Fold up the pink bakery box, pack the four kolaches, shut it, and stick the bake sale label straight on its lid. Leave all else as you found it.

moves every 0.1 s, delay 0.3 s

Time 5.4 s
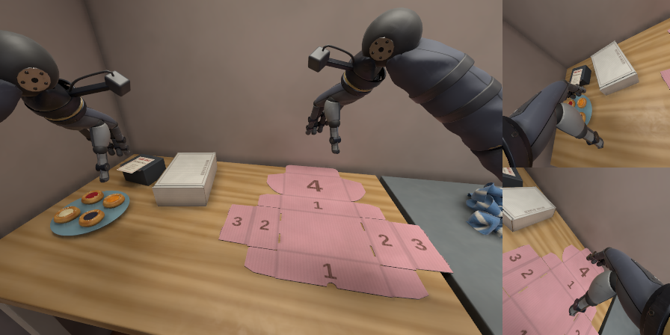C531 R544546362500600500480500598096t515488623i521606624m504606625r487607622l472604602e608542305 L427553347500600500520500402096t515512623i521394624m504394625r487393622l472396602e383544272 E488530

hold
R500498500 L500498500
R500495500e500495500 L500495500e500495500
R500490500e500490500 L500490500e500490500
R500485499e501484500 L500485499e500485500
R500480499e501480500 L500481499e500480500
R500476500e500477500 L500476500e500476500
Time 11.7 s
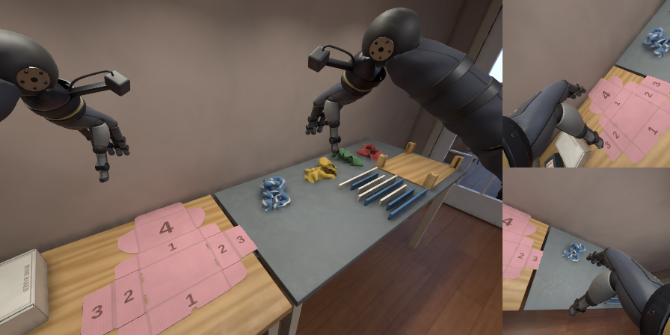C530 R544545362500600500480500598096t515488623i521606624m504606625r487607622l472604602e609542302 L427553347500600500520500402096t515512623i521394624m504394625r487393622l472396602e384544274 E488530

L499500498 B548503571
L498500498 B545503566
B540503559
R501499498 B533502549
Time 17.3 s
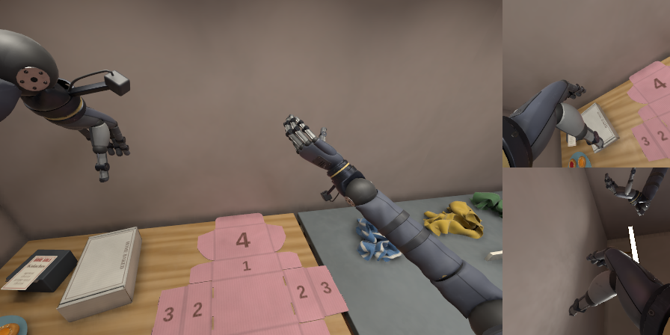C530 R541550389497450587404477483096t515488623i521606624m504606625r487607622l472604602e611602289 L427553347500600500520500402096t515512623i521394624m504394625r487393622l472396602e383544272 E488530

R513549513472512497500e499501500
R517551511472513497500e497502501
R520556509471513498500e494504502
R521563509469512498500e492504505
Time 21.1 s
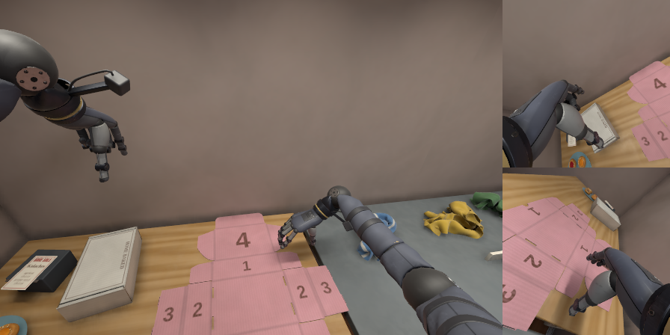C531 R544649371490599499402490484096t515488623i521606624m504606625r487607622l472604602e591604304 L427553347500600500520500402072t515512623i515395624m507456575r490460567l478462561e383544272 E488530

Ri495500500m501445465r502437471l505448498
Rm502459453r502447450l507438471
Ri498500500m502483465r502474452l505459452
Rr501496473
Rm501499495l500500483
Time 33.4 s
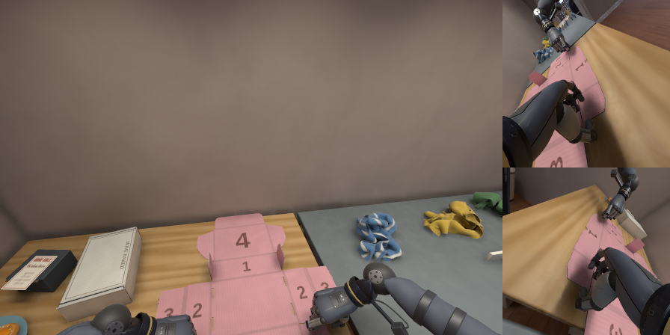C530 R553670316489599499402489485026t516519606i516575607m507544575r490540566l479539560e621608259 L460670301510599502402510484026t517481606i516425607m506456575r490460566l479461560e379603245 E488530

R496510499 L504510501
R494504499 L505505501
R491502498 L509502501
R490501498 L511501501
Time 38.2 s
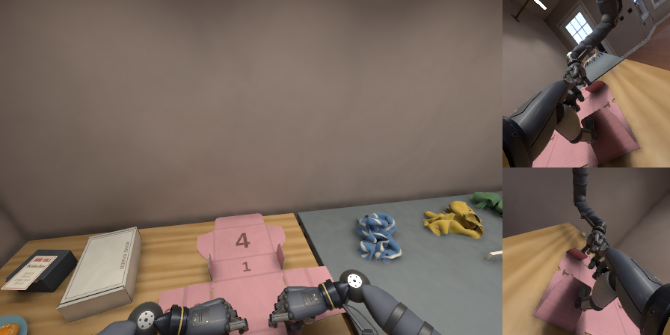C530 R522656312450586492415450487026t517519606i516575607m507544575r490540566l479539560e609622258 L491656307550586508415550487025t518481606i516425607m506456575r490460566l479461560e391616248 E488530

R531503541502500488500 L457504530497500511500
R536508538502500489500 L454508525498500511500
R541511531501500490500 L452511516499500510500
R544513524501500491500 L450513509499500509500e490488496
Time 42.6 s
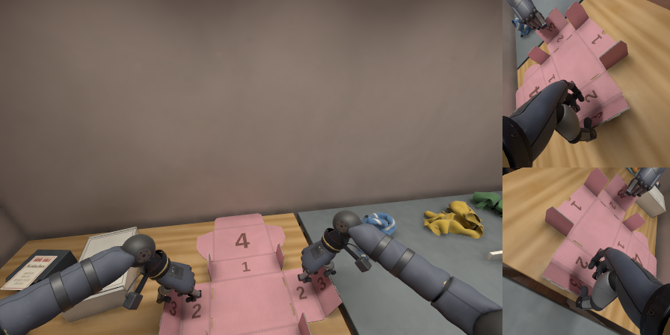C531 R555657344524597504404525485024t516521605i516575607m507544575r490540566l479539560e611606285 L449656327476597496404476485022t516478604i516425607m506456575r490460566l479461560e387593269 E488530

R513495502497500519500 L487495498503500481500e490503479
R510495502497500518500 L490495498503500482500
R508495501497500518500 L491496498503500482500
R507497500498500517500 L493497499502500483500
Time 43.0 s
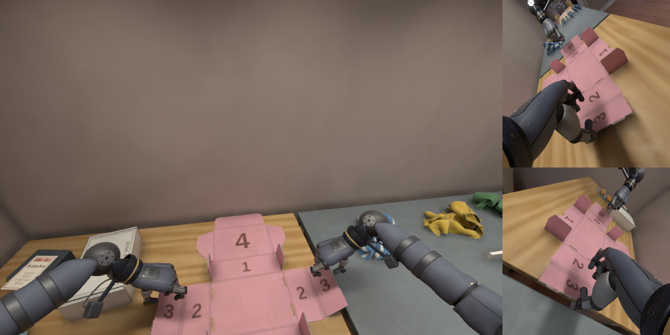C530 R562653345493600499401492484026t516519607i516575607m507544575r490540566l479539560e615605280 L442653326507600501401507485026t516481606i516425607m506456575r490460566l479461560e380595257 E488530

R504499500499500511500 L495499499501500489500
hold
hold
R500500500 L501500500
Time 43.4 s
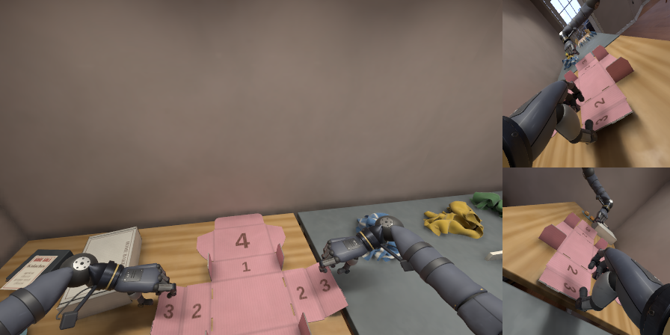C530 R564651345467594496407467485026t516519607i516575607m507544575r490540566l479539560e615607278 L440651326532595505407532485026t516482606i516425607m506456575r490460566l479461560e378598250 E488530

hold
hold
Lt500500501i500499502
Lt501504508i500493510m499499511r500501505l500501501
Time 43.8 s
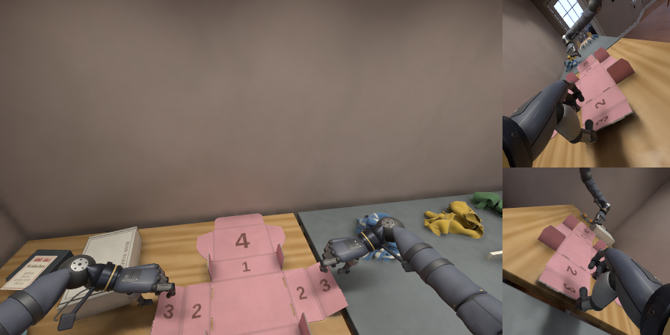C531 R564651345466594496407466485026t516519607i516575607m507544575r490540566l479539560e614607278 L440651326533594505407534486026t516482606i516425607m506456575r490460566l479461560e378599250 E488530

Lt502514516i501482517m498491532r499499525l502503513
Lt499524516i503476514m498463547r497473550l499491537
Lt499525508i504482506m498441537r498439548l493458546
Lt500516501i504493501m500448517r499440528l491438529
Lt499507498i502496499m500473502r500465506l494451507
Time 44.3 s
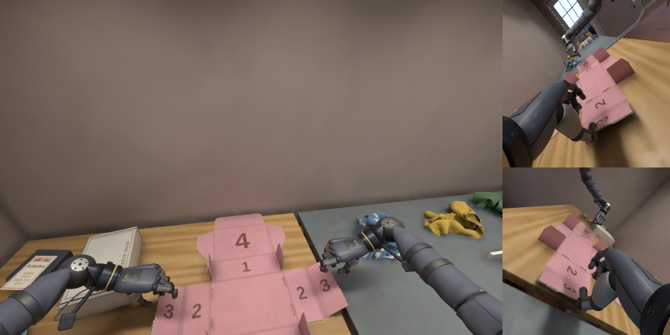C531 R564651345466594495407466485026t516519607i516575607m507544575r490540566l479539560e614607278 L440651325533594505407534486044t518491619i516410623m505453598r490462583l480464569e378599250 E488530

Li501497499m500491499r500485498l499473493
Lr500492498l501489494
Rt500499501i500501502 Lm500498500
Rt501495508i500507510m499500511r500499505l501499501
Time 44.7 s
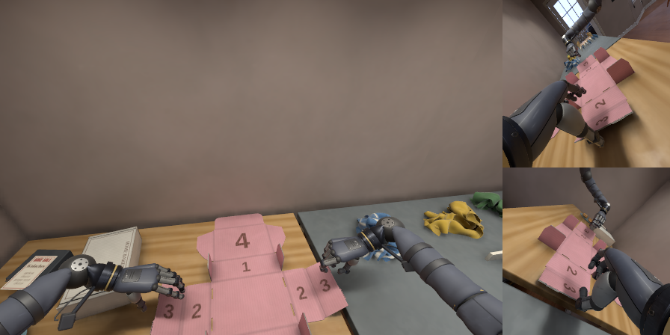C531 R564651345466594495407466485026t516519607i516575607m507544575r490540566l479539560e614607278 L440651325533594505407534486096t516511623i521396625m504396626r488400623l471404607e378599250 E488530

Rt503485516i501519517m498509532r499502527l502497513 Ll499496498
Rt499476515i503524514m498538546r496529551l499509538
Rt499476508i504518506m498559537r497556548l493541546
Ri504507501m499551517r499558526l491565527
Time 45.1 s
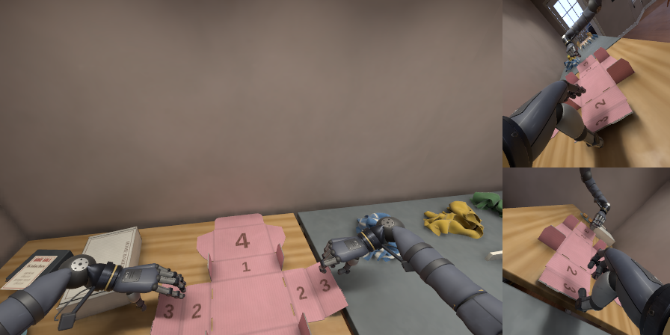C531 R564651345466594495407466485031t517515612i516580615m506543582r490539569l479539561e614607278 L440651325533594505407534486096t515512623i521395624m504394625r488393621l473399604e378599250 E488530

Rt499493499i502505499m500524502r500540505l494553505
Ri501503499m500510499r501518498l499527494
Rr500508499l501508496
Rl500504498
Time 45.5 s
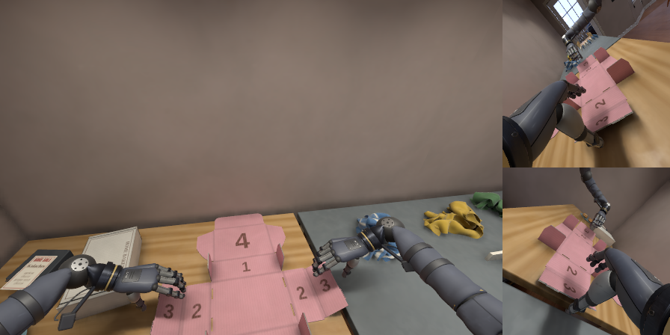C531 R564651345466594495407466485096t516490624i520603625m504601626r487594623l472588608e614607278 L440651325533594505407534486096t515512623i521395624m504394626r488393621l472396602e378599250 E488530

Rl500502499
hold
hold
hold
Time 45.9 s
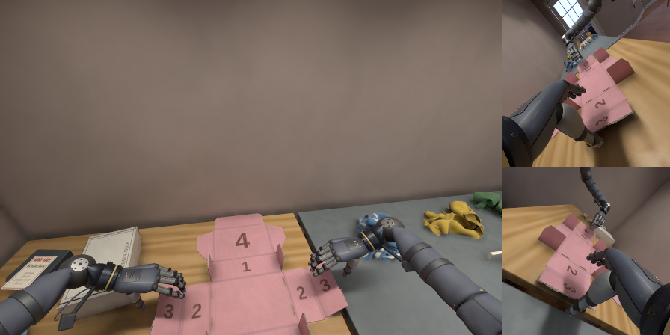C531 R564651345466594495407466485096t516488623i521606624m504606625r488607622l472603603e614607278 L440651325533594505407534486096t515512623i521395624m504394626r488393621l472396602e378599250 E488530

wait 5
R501505500499500502500t499506501i500489501m500493500r500493500l500495503 L499504499501500498500t500490502i500506501m500507500r500507500l500505503
R501510500498500504500t499511501i500485501m500487500r500488500l500491505 L498510499501499495500i500511501m500512500r500513500l500509505
R501516499498500506500t500513501i500493501m500487500r500489500l501491504 L498516499501499493500t500491501i500513501m500511500r500512500l501509504
R500520500499500508500t500506500i500495500m500494500r500496500l501497502 L500519500502500492500t500495500i500504500m500504500r500505500l501504502
R493519499499500506500t500505500m500496500r500496500l500499501 L508518501502500494500t500496500i500504500m500505500r500504500l500502501
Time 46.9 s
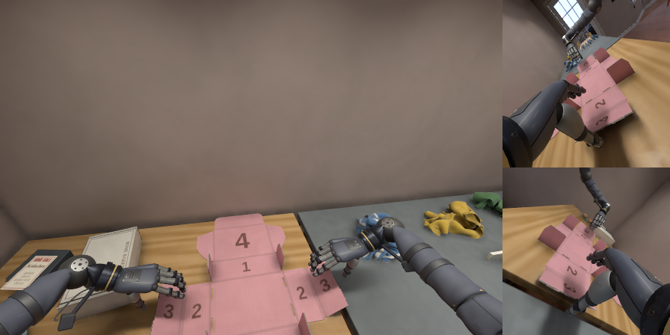C530 R565652345465594495407465485096t515489623i521603625m504605625r488605622l472603603e614608278 L440652325534594505407535486096t515510623i521396625m504395626r488395621l472397603e378599250 E488530

R485514497t500506500i500494500r500496500l500498501 L516514502t499500500i500499500m500500499l500502501
R479509496500500498500t500502500i500499500r500498500 L522510503500500502500t500491501i500505500m500503500
R475506495501500495500i500501500r500499500 L524507503499500505500t500498500i500501500m500502500
R474506495502500492500 L525506504499500509500t500492500i500503500m500503500r500504500l500504501e504496514
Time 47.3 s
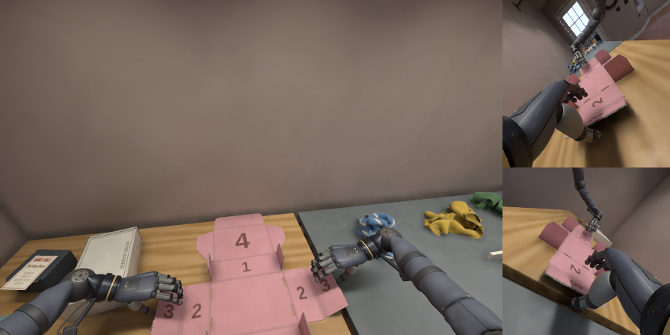C531 R564658345457590493411457486077t515501624i521592625m504593625r488595622l472596607e609612279 L440658325543590507411544486079t515500624i521407626m504405626r488406621l472405607e382605249 E488530

R474507496502500489500 L524508504498500511500t501484500i500507501m500505500
R477506497501500489500e500498502 L522506504498500510500t500502500i500499500m500501500r500499500l500499500
R481505497501500492500 L518504503499500508500t500507499m500499500l500499500
R488502498501500495500 L513501502500500505500t500510499l500499500
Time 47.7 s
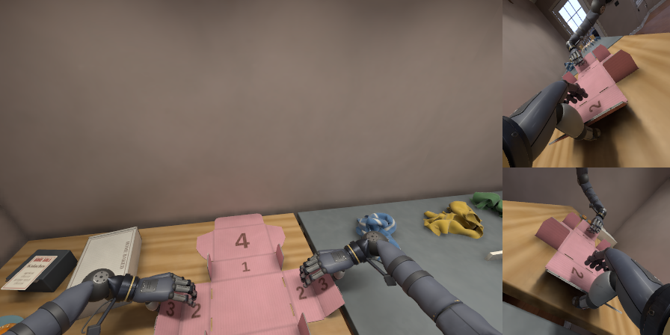C530 R554663343463593494409462486073t515503624i521590625m504591625r488592622l472593608e608615278 L450663327537593506409538486071t515496625i521410626m504409625r488409621l473408608e385606253 E488530

R492500498 L508499501l500499500
R494495499 L505495500t500501500
R494490499t500504501 L504490500
R494486499t500506501 L505486501t500496500
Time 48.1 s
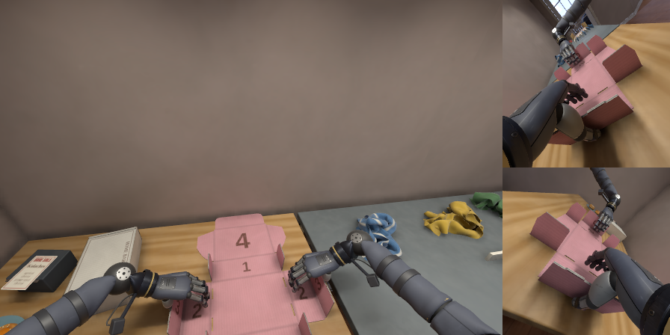C531 R546665342475597495404475485075t515500624i521591625m504591625r488592622l472593608e607614279 L458665328526597505405526485074t515499624i521410626m504410625r488409621l472408608e387605258 E488530

R494485498t500508501 L506485501t500495500
R492484498500500500500t500510501 L509484501500500501500t499493500
R489483498500500499500t500512501 L512483502t499492501
R485484498500500498500t501513501 L515483503499500502500t499491501
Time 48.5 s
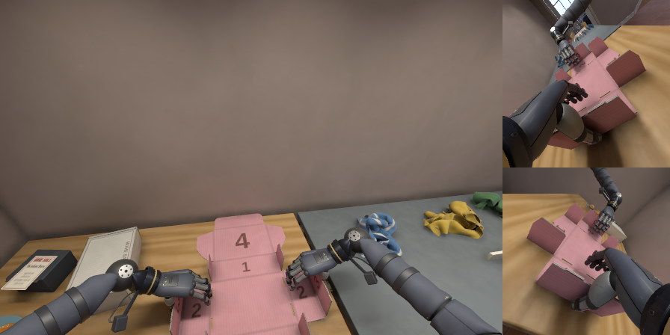C531 R544662342476597495404475485079t515497624i521591625m504591625r488592622l472593608e608614279 L459662328525597505405526485079t515503624i521409626m504409625r488409621l472408608e386604259 E488530

R483485498501500497500t501514501 L517485502499500503500t499490501
R481487497501500497500t501515501 L519487503499501504500t500489501
R480490497500499497500t501515501 L520489504499501504500t500488501e506491516
R480493497500499497500t501515501 L520492503499500503500t500487501
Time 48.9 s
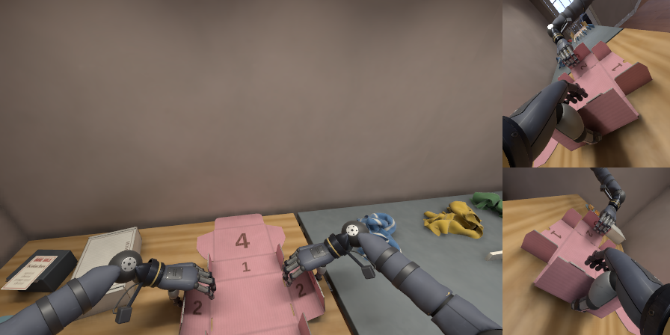C530 R541655341478597496404477485079t514497624i521591625m504591625r488592622l472593608e609612280 L462655329523597504404524485078t515503624i521409626m504409625r488409621l472408608e386601262 E488530

R482495497t501515501 L517495503500500502500t500486501
R488499498499500500500 L511498502
Lt500488500
hold
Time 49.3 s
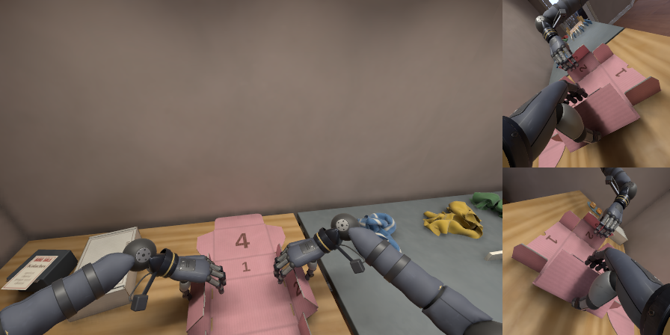C530 R533649340485599498402485485074t515501624i521591625m504591625r488592622l472593608e607611284 L470649330516599503402516485076t515501624i521409626m504409625r488409621l472408608e388597269 E488530

Rt501505500
Rt501504500 Lt500495501
Rt501502500 Lt500497501
Rt501501501 Lt500498501
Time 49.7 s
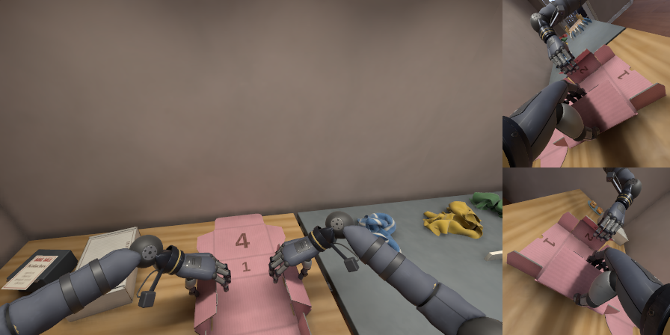C530 R531647340486599498402486485067t515509625i521591625m504591625r488592622l472593608e606611285 L473647331514599503402515485068t515493624i521409626m504409625r488409621l472408608e390596271 E488530

R502504500t500501500i500491500m500491500r500492500l500492501 L498504500t500499500i500507500m500509500r500509500l500509501
R508501501499500502500t501500500i500488500m500488500r500489500l500489501 L492501499t501500500i500510500m500512500r500512500l500512501
R515496503t500499500i500488500m500488500r500489500l500488501 L484495498499500498500t500501500i500510500m500512500r500512500l500512500
R522489504t501504500i500501500m500501500r500495500l500497500 L476487497i500510500m500505500r500505500l500503500
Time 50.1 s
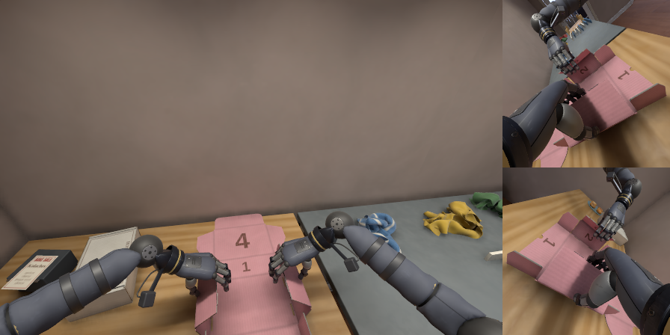C530 R531647340486599498402486485068t515508624i521591625m504591625r488592622l472593608e606611285 L473647331514599503402515485068t515492624i521409626m504409625r488409621l472408608e390596271 E488530

R523477505t500508500i500502500m500504500 L477475492501500500500i500505500m500504500r500505500l500502500
R518465507500500499500t500512500i500499500m500501500r500499500l500501500 L484462486502500503500t500499500i500500499m500501500r500505500l500503500
R507464518501500496500t500510500i500496500r500497500l500498500 L497464475503500506500t501487500i500504499m500503500r500502500l500502500
R494475532501500494500t501510499i500494500m500495500r500496500l500496500 L510480461505500508500t502473497i500511498m500506499e485482488
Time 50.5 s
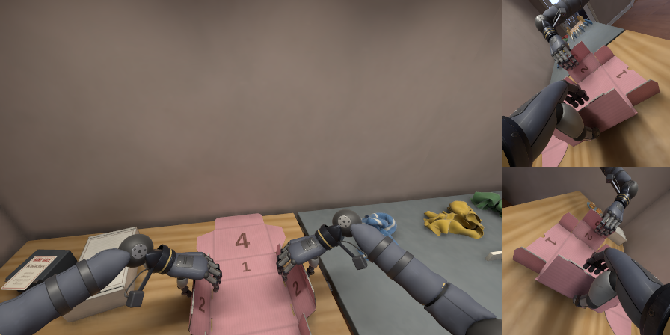C531 R536645340485599497402485485058t515506624i521579625m504580625r488580622l472581609e609609283 L467645329516599502402516485058t515494624i521421626m504422625r488421621l472421609e386595266 E488530

R485488543501500493500t501510498i500493499m500494499 L519497453508499509500t503461491i500520496m500511497e489489488
R481497546501500492500t500510498i500492499m500493499 L522507451511499509500t503466489i500517496
R480507542501500493500t499497501i501500500m500498500 L520514458513500508500t499513502i500491502m500495501
R480517534501500495500i500503501m500499501 L517521471515500506500
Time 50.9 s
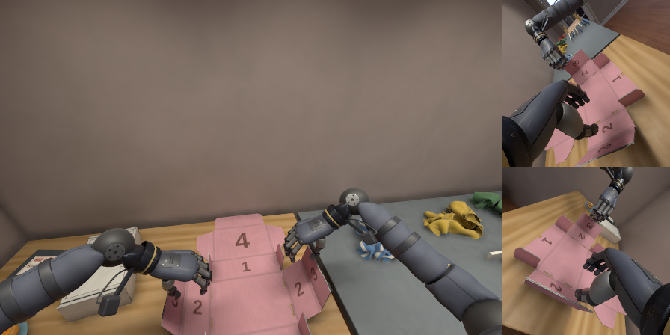C530 R540632349489599498402489485045t515519624i521578625m504580625r488578622l472580609e607604291 L464632319508599508402509485040t516482624i521427625m504426625r488424622l472423609e378587261 E488530

R484524522501500497500 L513524484514500504500
R489526510501500498500i500501500 L508521493512500502500t499509502
R494523502 L505516497509500501500
R497515499 L503510498506500501500
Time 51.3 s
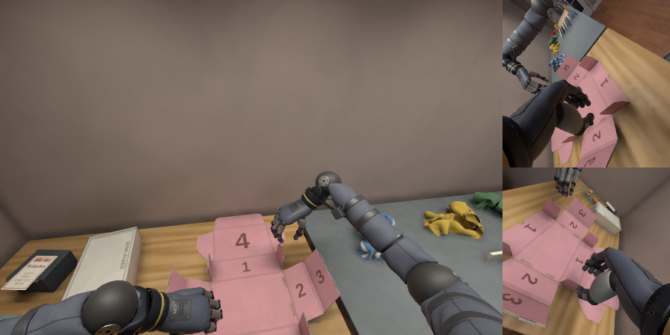C531 R533633364498600498401498485036t515523624i521573625m504575625r488576622l472578609e591601306 L472636303497597524401500485019t517465621i521434624m504429624r488424622l472423609e377590257 E488530

R499507499 L502505499
L500502500501500500500
hold
hold
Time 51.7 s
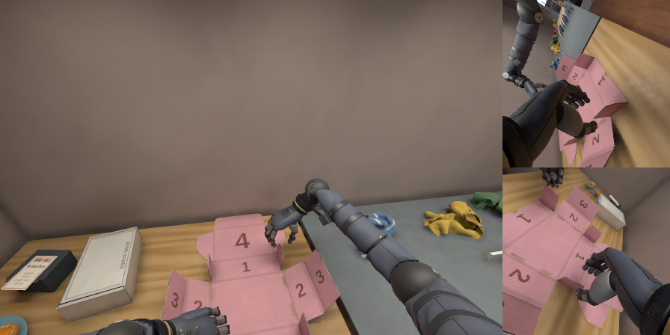C531 R529644368501600499401501485041t515519625i521575625m504575625r488576622l472578609e586604307 L475644301494592540401500485041t515482625i521425625m504425625r488424622l472423609e379597253 E488530

hold
R500503500t500506500i500495500m500495500r500494500l500495500 L500503499502500500500t500493500i500505500m500504500r500505500l500504500
R500507501 L501507499505500501500
R500513501i500495500m500495500r500494500l500495500 L501512498507500501500t500494500i500505500m500504500r500505500l500504500
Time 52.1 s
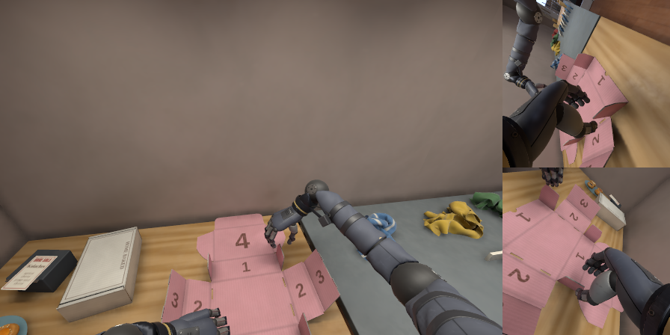C531 R529644368501600499401501485041t515519625i521575625m504575625r488576622l472578609e586604306 L475645301494591540401500485041t515482625i521425625m504425625r488424621l472423609e379598253 E488530

R500517501t500505500i500495500m500495500r500494500l500495500 L500516497510500502500t500495500i500505500m500504500r500505500l500505500
R499520501501500501500t500504500i500495500m500495500r500494500l500495500 L499521497512500502500t500495500i500505500m500504500r500505500l500505500
R499521501t500505500i500495500m500495500r500494500l500495500 L500522497514500502500t500495500i500505500m500504500r500505500l500505500
R500519501t500505500i500495500m500495500r500494500l500495500 L501520497512500502500t500495500i500505500m500504500r500505500l500505500
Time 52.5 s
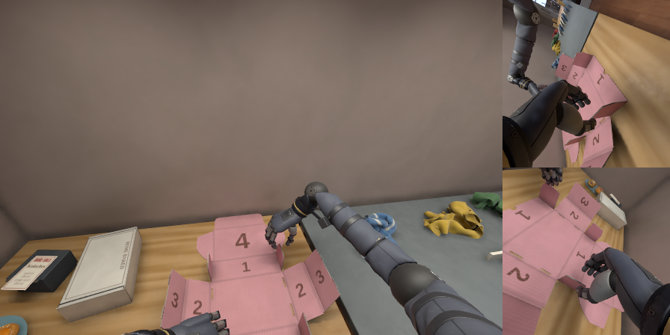C531 R529647369501600499401500485031t515525625i521570625m504570625r488570622l472573609e586605306 L475648300493589546401500485031t515475625i521430625m504428625r488429621l472426609e380601250 E488530

R500515501t500505500i500495500m500495500r500494500l500495500 L501515497510500502500t500496500i500505500m500504500r500505500l500506500
R500510501t500505500i500495500m500495500r500494500l500495500 L500510498507500501500t500495500i500505500m500504500r500505500l500506500
R500506500t500505500i500495500m500495500r500494499l500495500 L500505499t500495500i500505500m500504500r500505500l501506500
Rt500505500i500495500m500494500r500494499l500495500 L500502500501500500500t500495500i500506500m500504500r500505500l501506500
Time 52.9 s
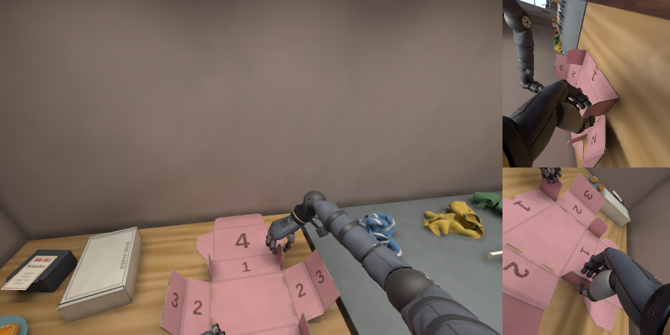C530 R529656369500600500401500485019t515530625i521564625m504564625r488563622l472567609e584607305 L475656300491579561401500485019t515470625i521436625m504433625r488435622l472433609e381608241 E488530

Rt500505500i500495500m500494500r500494500l500495500 Lt499495500i500506500m500504500r500505500l500506500
Rt500505500i500495500m500494500l501495500 Lt499495500i500506500m500505501r500505500l500506500
Ri500494500m500495500r500499500l501494500 Lt500494499i500505499m500505500r500505500l500505500
R500500501t500508497i500497498m500498498r500498499l500494500 Lt500499499i500501499m500505500r500505500
